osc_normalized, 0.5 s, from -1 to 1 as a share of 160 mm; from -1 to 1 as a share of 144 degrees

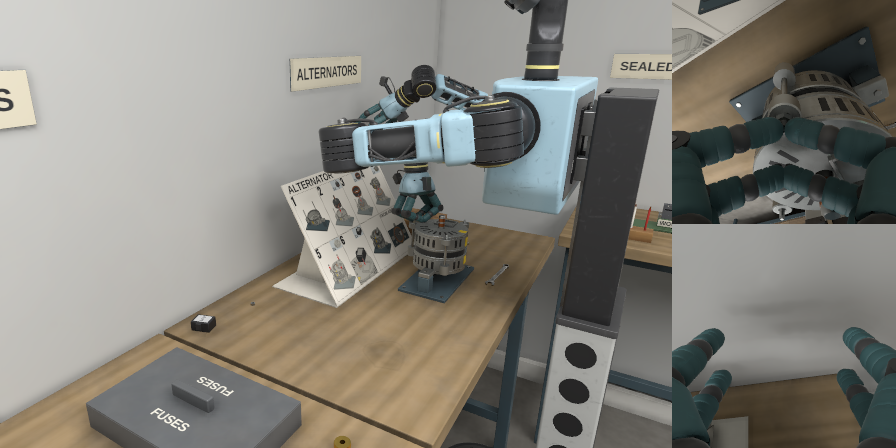R 585 -301 330, 78 -9 -61, -11 -99 0, 87, tips 19 -52 131, 19 52 131, -19 52 131, -19 -52 131. L 300 -30 140, -14 8 -99, -49 -87 0, 0, tips 19 8 109, 19 -8 109, -19 -5 107, -19 5 107. Base. Camera -150 1065 565, 50 -79 -34, -85 -53 0

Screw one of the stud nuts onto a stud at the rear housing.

[0.000, 0.000, 0.000, 0.000, 0.000, 0.000, -0.55, 0.000, 0.000, 0.000, 0.000, 0.000, 0.000, 0.000, 0.000, 0.000, 0.000, 0.000, 0.000, 0.120, 0.034, -0.001, 0.002, -0.001, -0.426, 1.00, 0.000, 0.000, 0.000, 0.000, 0.000, 0.000, 0.000, 0.000, 0.000, 0.000, 0.000, 0.000, 0.000, 0.000, 0.000]
